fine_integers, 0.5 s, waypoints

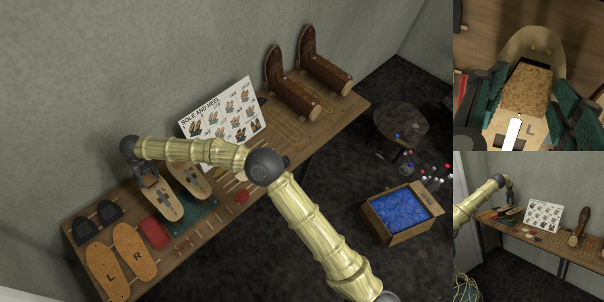R 965 -57 182, 1 0 -100, -10 -100 0, 56. Base. Camera 298 115 1299, 39 -37 -84, -72 -70 -3
96507,-5672,18220,-31348,1535,-91,5601,0,0,0

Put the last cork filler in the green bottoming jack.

96507,-5672,17420,-31328,1560,-87,4636,-10,0,16
